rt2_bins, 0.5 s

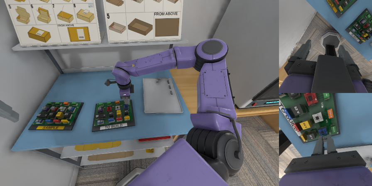R 472 -208 79, -1 -1 -100, 84 -54 0, 15. L 441 210 309, 0 0 -100, 0 -100 0, 94. Base. Head -35 48. Camera 115 -46 572, 55 -39 -74, -58 -82 0

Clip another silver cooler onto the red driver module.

0 154 191 117 128 128 145 255 128 128 128 128 128 128 0 128 128 128 128 128
